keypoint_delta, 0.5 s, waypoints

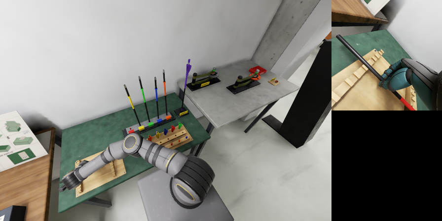R -459 797 215, 0 100 0, -44 0 90, 6, tips 13 30 105, 18 48 105, 3 49 104. Base. Camera 825, 0 76 65, 100 0 0

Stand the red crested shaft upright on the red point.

R497466499504500509509500499t500515495i499494498m500495498 B500500500
